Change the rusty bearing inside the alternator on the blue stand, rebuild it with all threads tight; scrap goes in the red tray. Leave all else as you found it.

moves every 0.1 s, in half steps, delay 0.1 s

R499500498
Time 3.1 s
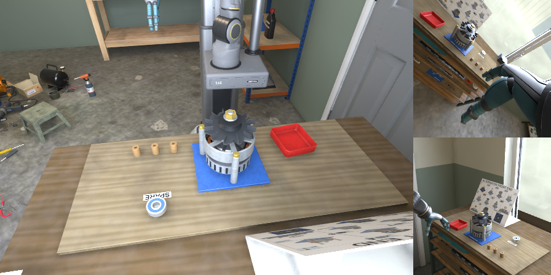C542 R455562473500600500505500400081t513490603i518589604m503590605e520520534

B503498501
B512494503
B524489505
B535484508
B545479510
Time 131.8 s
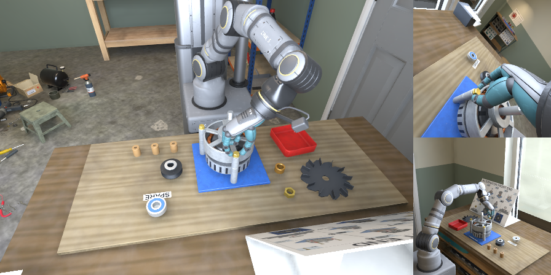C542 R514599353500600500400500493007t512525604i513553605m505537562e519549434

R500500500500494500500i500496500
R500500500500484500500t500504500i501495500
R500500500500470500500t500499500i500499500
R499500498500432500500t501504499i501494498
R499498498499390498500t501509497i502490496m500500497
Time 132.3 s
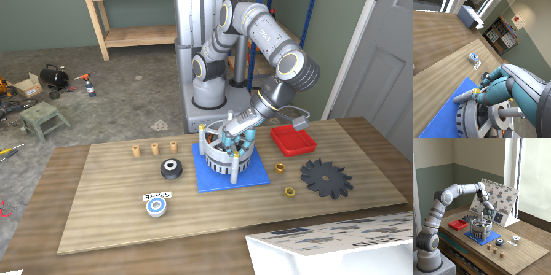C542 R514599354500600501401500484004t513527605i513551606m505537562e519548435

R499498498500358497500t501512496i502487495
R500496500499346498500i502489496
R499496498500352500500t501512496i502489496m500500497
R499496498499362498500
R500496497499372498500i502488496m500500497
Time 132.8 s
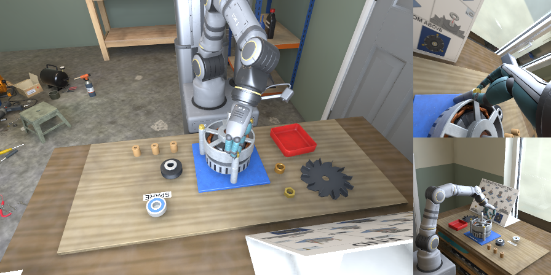C542 R514599353500600502456502410002t513529604i514550605m505537558e507537451

R500496497497380500500
R500496497496384498500m500500498
R500498497497378500500
R499498498499368498500t502511497m500500498
R500498500498356497500
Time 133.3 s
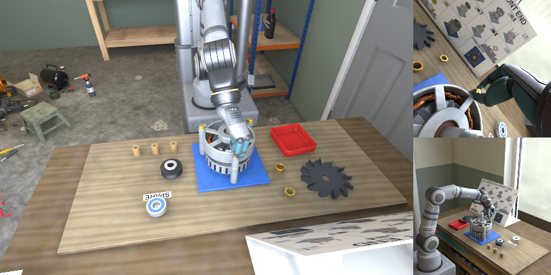C542 R514599353499600502537502407002t512529604i514550605m505537555e501536454

R500498500499348496500
R500500500499342496500m500501498
R502500499499338496500
R499500498500360497500
R499500498500408497500
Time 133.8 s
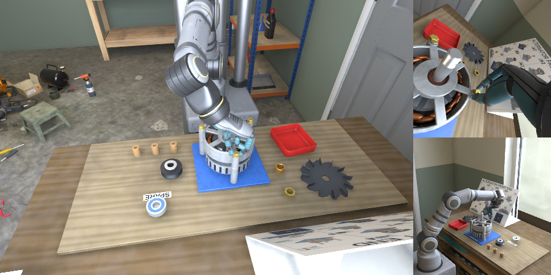C542 R514599353499600500599501487003t513528605i514548605m505538553e495545434

hold
R498500501
R498502501501496502500
hold
hold
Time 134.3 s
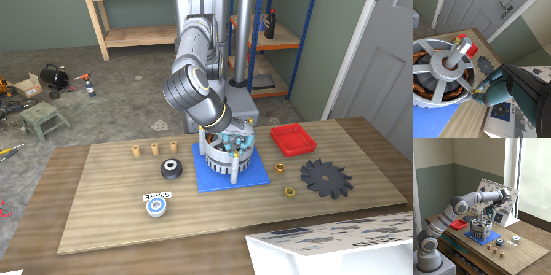C542 R514599353500600500599500517003t513528605i514549605m505538553e493554424

R499500498500508500500t501510496i501492497
R499500498500524500500t500504499i500497499
R500496500500564500500t500499500i500501500
R500494500500606500500t500498500
R498492501500636500500t500498500i500502500
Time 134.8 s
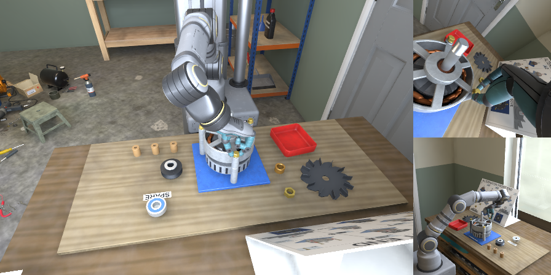C542 R514599353500600500600500498005t513527605i514550605m505538553e494552426

R498492501498650501500t501498500i500502500
R498494501498652501500t501496500i500505500m500500501
R500494500498648501500t500496500i499505500m500499504
R499494498497638500500t499498500m500497505
R499494498496628501500m500499506
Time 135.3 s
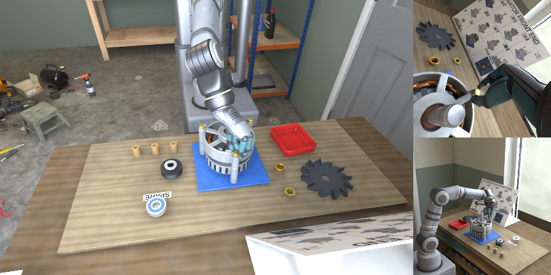C542 R514598353499600502551502414012t513522605i513555605m505537555e499538449

R498494497496622501500m500500505
R500496497496620501500
R500496497497622502500
R499498498497630502500m500500502
R499500498498642504500
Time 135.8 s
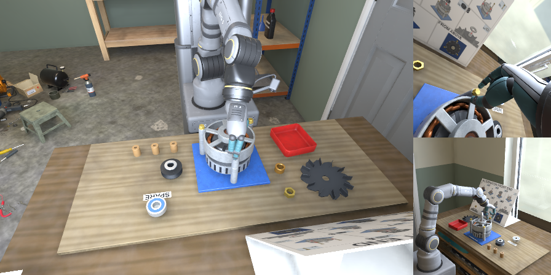C542 R514598354501600502469502405012t512522605i513557605m506537561e504536455

R499502498496652505500
R499504498497656507500
R500504500499628506500
R500504500501580504500
R501502502500538503500
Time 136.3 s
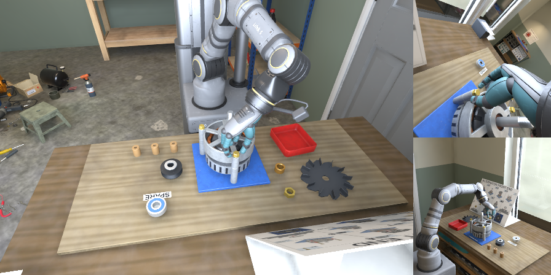C542 R514599353501600500404501473012t512522605i513557605m506536562e515544440

hold
hold
hold
R499498498500512500500t500504500i500496500
R500498500500524500500t500506500i500495500
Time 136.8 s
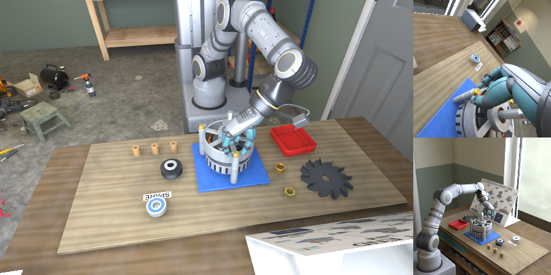C542 R514599354500600500402500483012t512522605i513556605m506536562e518547436

R499500498500524500500t500506500i500494500
Rt500506500i501494500
R499500498502502499500t500505500i501494500
R498500501502494499500t500502499i500498499
R500500500500484500500t501506498i501494498m500500499
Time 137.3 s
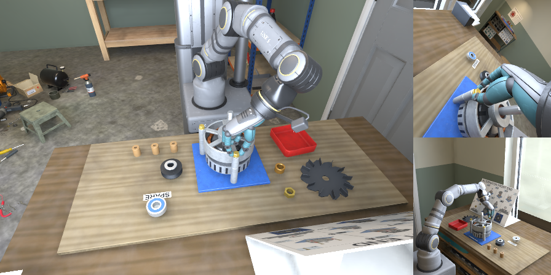C542 R514599353500600500400500493003t512528605i513551606m506536562e519549433

R500500500500472500500t501511496i502489496m500500497
R500498500500432500500t501513495i502487495
R499498498500392500500t501512496m500500497
R497498500502358499500i502487495m500500497
R499498498502346499500
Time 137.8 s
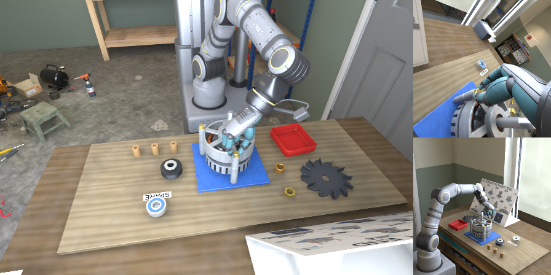C542 R514599353500600501411500454002t513529604i513549605m506537559e515544440

R499496498500352500500t501513496i502488496m500500497
R500496497499362498500
R500496497499372498500
R500496497499378498500t501512496m500500498
R500498497497382500500
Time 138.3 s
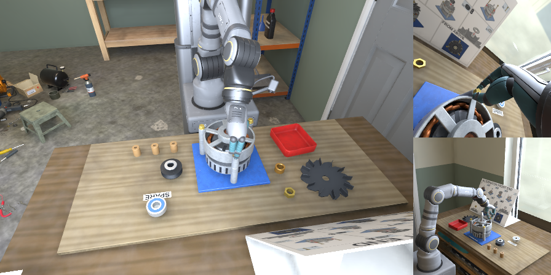C542 R514599353500600502489502401001t512529604i513550606m506537555e503536454

R500498497496378498500
R499498498498368497500t502512496i502487495m500501498
R500500500498358497500
R500500500499348496500
R502500499499342496500
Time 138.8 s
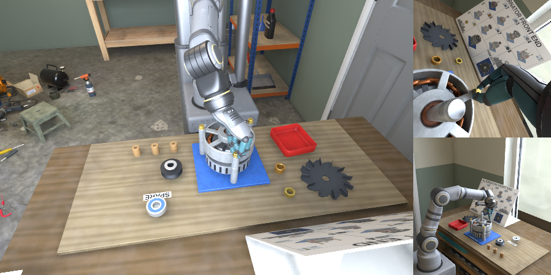C542 R514599353499600501570502429002t513529604i513549605m506538553e499538448

R502500499500338497500
R500500500500360497500
R500500500500406497500
R498500501
hold
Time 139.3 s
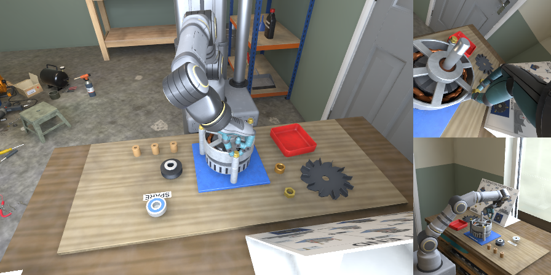C542 R514599353500600500599500514003t514528605i513549605m506538553e493553425

hold
R500500500
R500500500501502502500t500511497i502491497
R500500500501508502500t500504499i501497499
R500500500500520500500t500499500i500501500
R500498500500558500500t500499500e511450553
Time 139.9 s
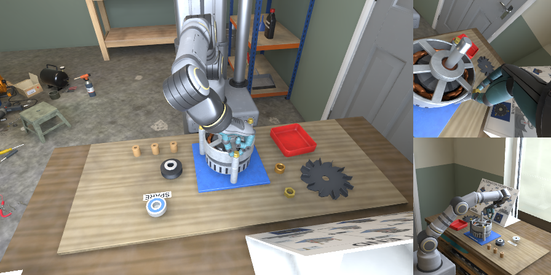C542 R514599353500600500599500516003t514528605i514549605m506538553e493554424

R498496501500602500500t500498500i499502500
R498492501498636501500t500498500i499502500
R498492501498650501500t500496500i499505500m500500501
R498492501498652501500t500496499i500505500m500499504
R497494500498648501500m500499503
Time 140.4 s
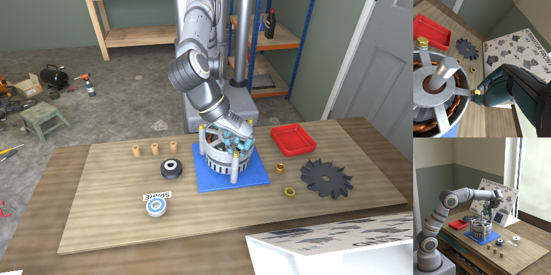C542 R514598353499600501588501452009t513524605i513552605m506538553e497542440

R499494498497640500500t500499500m500499506
R498494497496630501500i500501500
R499496496496622501500
R500496497496620501500m499500502
R499496498497622502500m499500502
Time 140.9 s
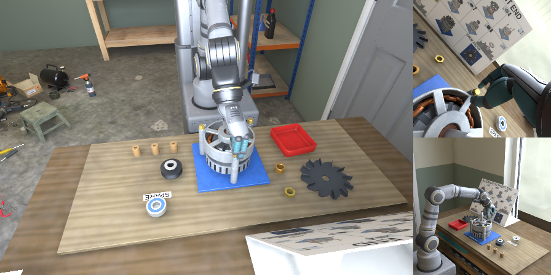C542 R514598353500600502511502401012t513521605i513556605m506536559e502536455

R499498498495630504500
R499500498496642505500m500500502
R499502498496652505500
R499504498496656505500
R499504498497632507500
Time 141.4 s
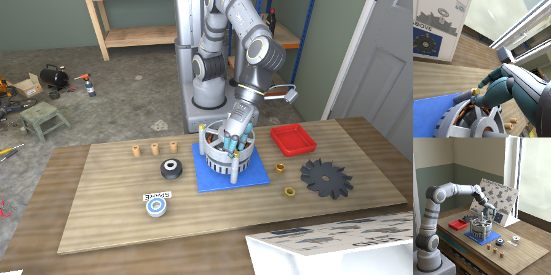C542 R514598354502600502428502430012t513522605i513557605m505536562e510539448

R500504500499586506500
hold
hold
hold
hold
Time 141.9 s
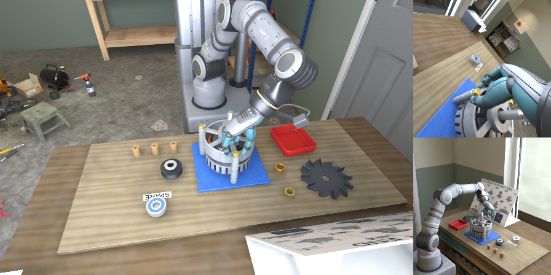C542 R514599354499600500402500482012t513522605i513557605m505536562e518547436

R500498500500512500500t500504500i500498500
R500498500499522498500t500506500i500495500
R499498498499522498500t500506500
Rt499506500i500495500
R499500498500502500500t499505500i500495500
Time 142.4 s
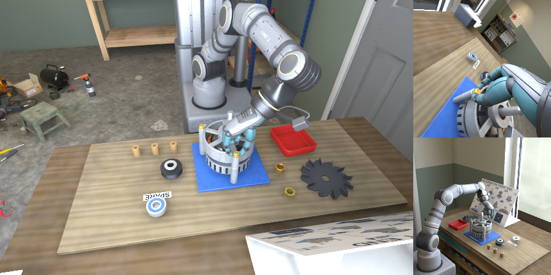C542 R514599353500600500400500492005t513527605i513553605m505536562e519549434

R498500501500492500500i501495500
R498500501500486500500t501504499i501497499
R498500501502474499500t501509497i501493497m500500498
R500500500502436499500t501513495i501489495m500500497
R499498498502394499500t501513495i502488496
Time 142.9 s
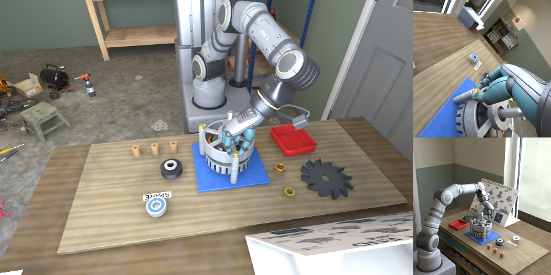C542 R514599353500600500401500483002t513529605i513551605m505536561e518548435

R497498500500360500500t501513495i502488496m500500497
R499496498500346500500m500500497
R499496498499352498500
R500496497499362498500m500500497
R500496497499372498500
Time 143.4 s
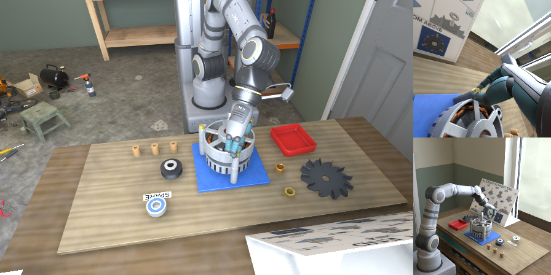C542 R514599353500600502455502410001t513529604i513550605m505537557e507537451

R500496497497378500500
R500496497497382500500m500500498
R500498497497378500500
R500498497499368498500
R500500497499356496500m500501499
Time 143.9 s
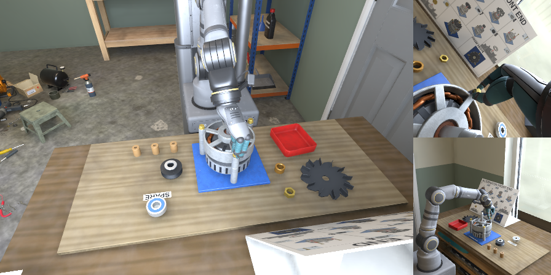C542 R514599353499600502537502407001t513530604i513550605m505537554e501536454

R500500500499346496500
R502500499499340496500
R502500499499338496500
R502500499500360497500
R500500500500408497500
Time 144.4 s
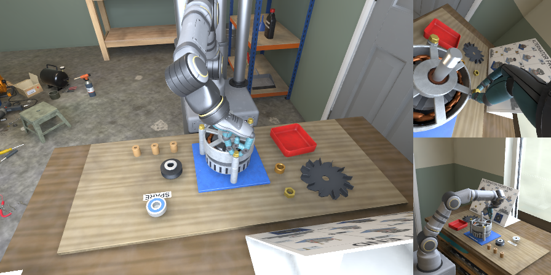C542 R514599353499600500599501487002t514528605i513549605m505538553e495545434

R498500501502454499500
hold
hold
hold
R500500500501508502500t499511497i502491497
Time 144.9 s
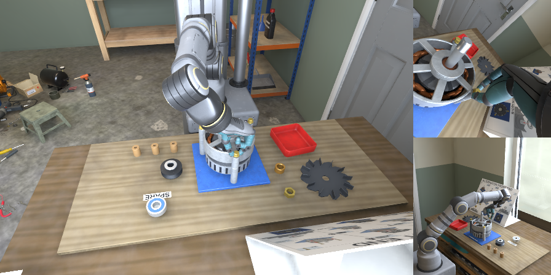C542 R514599353500600500599500517002t514529604i513549605m505538553e493554424

R500500500501524502500t500504499i501497499
R500498500500564500500t500499500i500501500
R500496500500606500500t500499500i499501500
R500492503500638500500t500499500i499502500
R500492503500650500500t501498500i500502500
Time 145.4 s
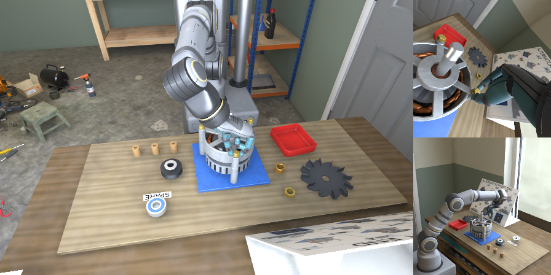C542 R514598353500600500598500480005t514526605i513551605m505538553e494548430

R498492501498652501500t501496499i500505500m500500501
R499494498498648501500t500496499m500500502
R499494498497638500500m500499506
R499496498496628501500t499499500m500499504
R499496498496622501500i500501500m500500502
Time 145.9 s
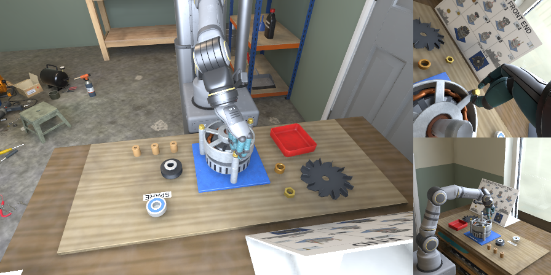C542 R514598353500600502534502406012t514522604i513556605m505537557e500537452

R499496498497620502500m500500502
R499496498497622502500
R498498497498630504500
R498500497496642505500m500500502
R498502497496652505500
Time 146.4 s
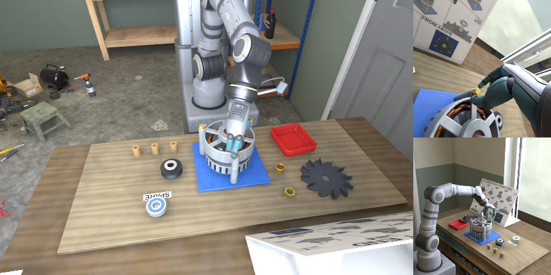C542 R514598354502600502452503412012t513522604i513557605m505536560e505536453

R499504498497658507500m500500502
R500504500499628506500m500500502
R501504502499580506500
hold
R498500501500512503500
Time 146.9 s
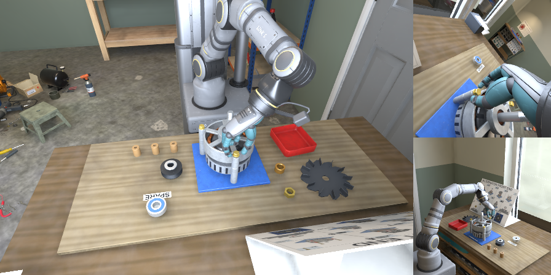C542 R514599353500600500402500479012t513522604i513557605m505536562e516546437

hold
hold
R499498498502514499500t499503500i499497500
R499498498502526499500t500505500i500496500
R499500498502526499500t500505500i500495500
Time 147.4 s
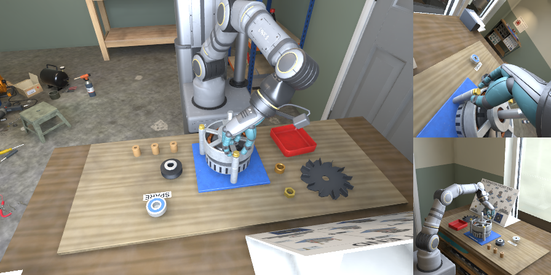C542 R514599354500600500401500485010t513523604i513556605m505536562e517547436

Rt500504500i501495500
R497500500500502500500t499504500i500495500
R497500500500492500500t499504500i500495500
R498500501500484500500t500501500i500499500
R500500500500470500500t501504498i501495498m500500499
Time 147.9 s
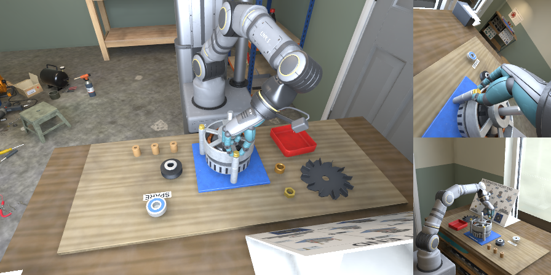C542 R514599353500600501400500492003t513528605i513550606m505536562e518549433

R498500501500434500500t501509497i502490496m500500497
R499498498499392498500t501512496i502487495
R499496498500360497500m500500497
R499496498500346497500i502489496m500500497
R499496498500350500500t501512496
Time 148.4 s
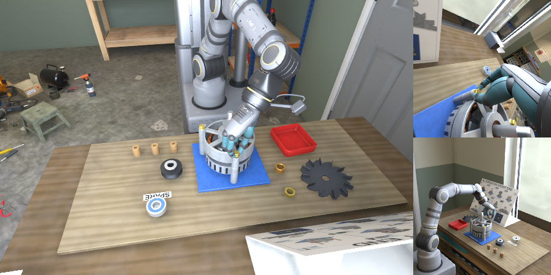C542 R514599353501600501423501437002t513528604i513549605m506537559e512541444

R499496498499358498500m500500497
R500496497497368500500
R500496497496376498500
R500496497496382498500m500500498
R500498497498378497500
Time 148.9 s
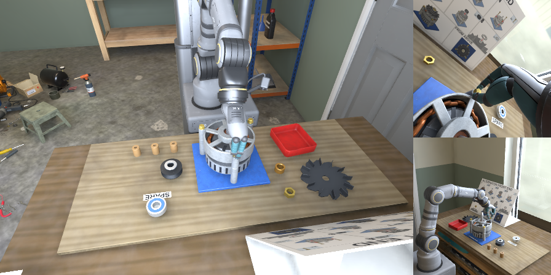C542 R514599353499600502507502400002t513529604i513549605m506537556e502536455

R499498498499368498500
R499500498500356497500m500501498
R499500498499346496500
R499500498501340494500
R502500499501338494500
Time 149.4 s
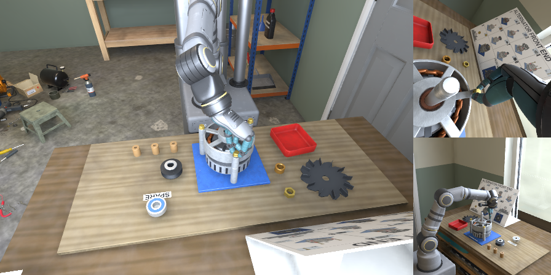C542 R514599353498600501585502447002t514529604i513549605m506538553e497540444

R500500500502364496500
R498500501500412497500
hold
hold
hold
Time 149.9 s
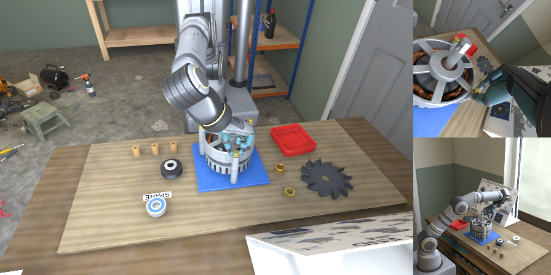C542 R514599353500600499599500516003t515528604i514549605m506538553e493554424

hold
R499500498501508502500t499509497i501492497
R499500498501524502500t500503499i501497499
R499496498501564502500t500499500i500501500e513448555
R499494498500606500500t500499500i500501500
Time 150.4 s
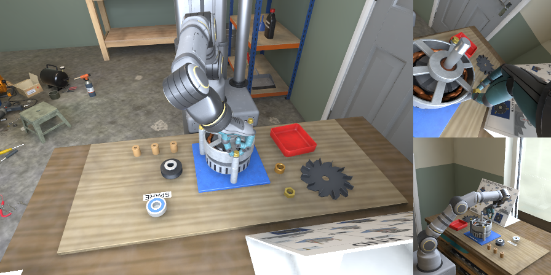C542 R514599353500600500600500510003t514528604i514549605m506538553e493554424

R498492501500636500500t500498500i499502500
R498492501498650501500t501498500i500502500
R498494501498652501500t501496500i500504500
R500494500498648501500
R499494498497640500500t500498500i500503500m500499503
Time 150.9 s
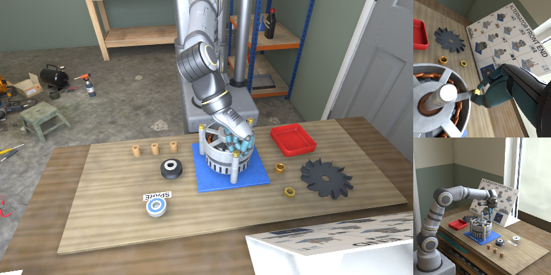C542 R514598353499600502567502426010t514523604i514553605m506538553e498539445

R499494498496630501500t499500500i499502500m500499506
R499496498496624501500i499502500m500499506
R500496497497622502500t499500500m500500505
R500498497497624502500t499500500m500500504
R500498497496634505500m500500502
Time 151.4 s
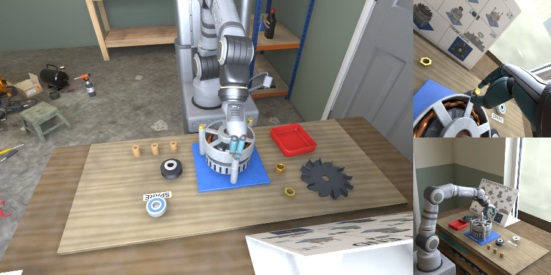C542 R514598354501600503484503401012t513522604i513557605m506536560e503536455

R499500498496644505500m499500502
R499502498497652507500
R499504498497656507500
R500504500499624506500
R501504502499576506500
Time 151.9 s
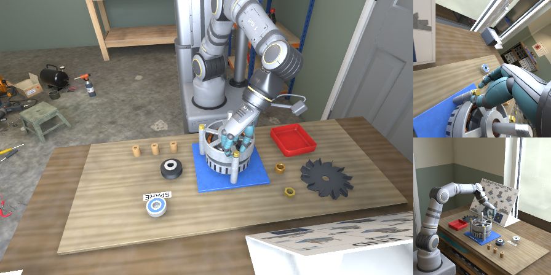C542 R514598353501600501408502460012t513522604i513557605m505536562e513541443

hold
hold
hold
hold
R499498498500514500500t500504500i500497500
R499498498500524500500t500505500i500496500
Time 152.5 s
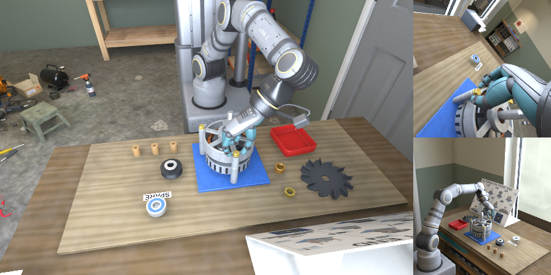C542 R514599353499600501402500482012t513522604i513557605m505536562e518547436

R499500498500524500500t500505500i500495500
R498500501t500505500i501495500
R498500501499502498500t500504500i501495500
R498498501500494500500t500504500i501495500
R498500501500488500500t500503499i500497499
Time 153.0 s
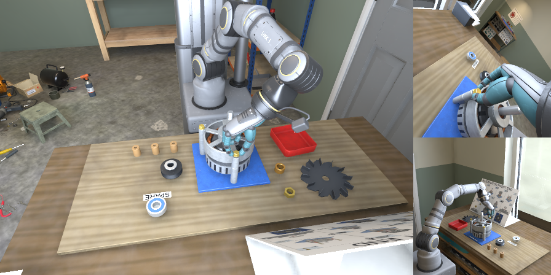C542 R514599353500600500400500493003t513528605i513551606m505536562e519549433

R500500500500478500500t500507497i500493497m500500499
R499500498502440499500t501512495i502489495m501500497
R499498498502398499500i502489496
R497498500500366497500m500500497
R497496500499352498500m500500497
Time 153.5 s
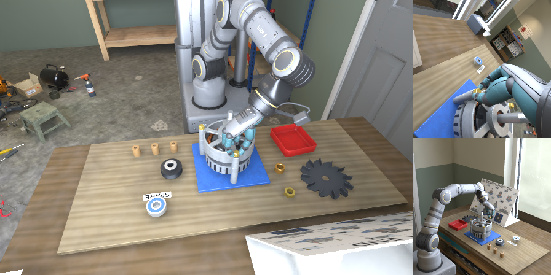C542 R514599353500600501406500466002t513529604i514550605m506537560e516544439

R499496498499354498500t501512496
R499496498499362498500m500500497
R500496497499370498500
R500496497497378500500
R500496497497382500500m500500498
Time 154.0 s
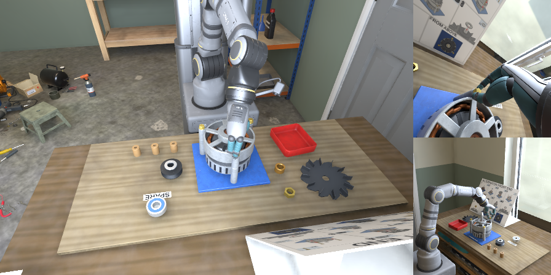C542 R514599353500600502476502403001t513529604i513550605m505537556e504536454

R500498497499380498500
R499498498499374498500
R499498498498364497500m500501498
R500498500499354496500
R500500500499348496500
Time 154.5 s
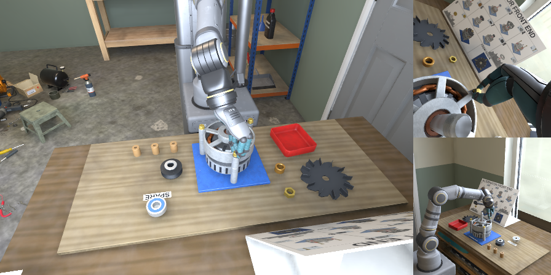C542 R514599353498600502557502418002t513529604i513550605m505537554e499537449

R500500500499344496500
R500500500500348497500
R500500500500356497500
R500500500502376499500
R500496500503416500500
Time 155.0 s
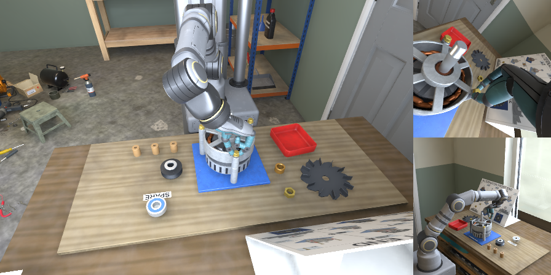C542 R514598353500600499600500508002t514529604i514549605m505538553e493552426

R500494500503456500500
hold
R500498503
hold
hold
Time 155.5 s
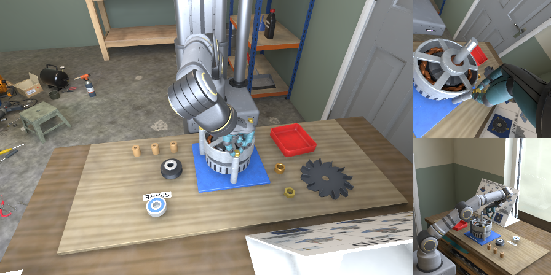C542 R514598353500600500590500543002t514529604i514549605m505538553e494564416

hold
Rt500511497
Rt500505499i500496499
Rt500499500i500501500
Ri500501500
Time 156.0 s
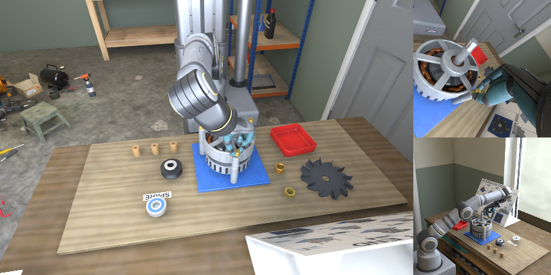C542 R514598353500600500590500543003t513529604i514550605m505538553e494564416

Rt500498500i500501500
Rt500498500i500502500
Rt500496500i500504500
hold
Rm500499504
